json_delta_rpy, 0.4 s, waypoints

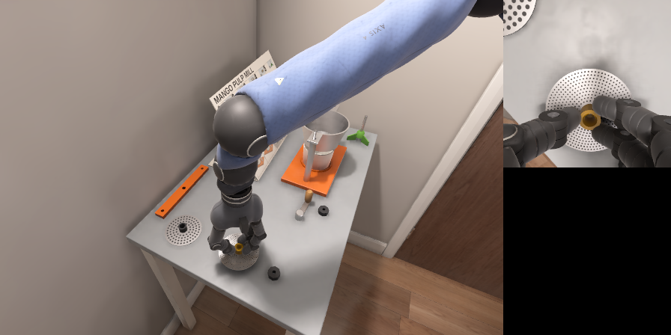R 748 104 47, 1 3 -100, -26 -96 -3, 10, tips 0 -18 177, 15 15 178, -15 16 179. Base. Camera 453 280 618, 59 -44 -68, -60 -80 -1

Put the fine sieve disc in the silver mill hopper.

{"arm": {"position": {"x": 6.9, "y": -29.4, "z": 84.2}, "rotation": {"roll": 2.7, "pitch": -7.3, "yaw": 0.7}, "grip": 0.00, "thumb": {"thumb_x": 0.0, "thumb_y": 8.4, "thumb_z": -4.0}, "index": {"index_x": 0.0, "index_y": -5.0, "index_z": -2.0}, "middle": {"middle_x": 0.0, "middle_y": -7.9, "middle_z": -3.0}}, "base": {"forward": 0.0, "left": -0.1, "turn_left": 0.0}}
